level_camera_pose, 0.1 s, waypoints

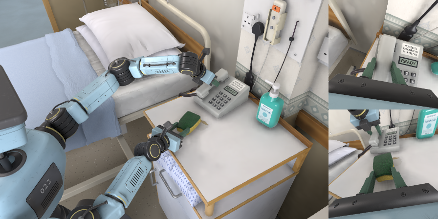R 18 786 721, 57 30 76, 80 0 -60, 44. L 166 730 938, 53 74 40, 61 -1 -79, 40. Camera 812, -4 69 73, 100 6 0
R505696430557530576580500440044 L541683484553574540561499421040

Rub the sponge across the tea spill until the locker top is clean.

R507697429559529575579500439043 L541683484554574540561498421034
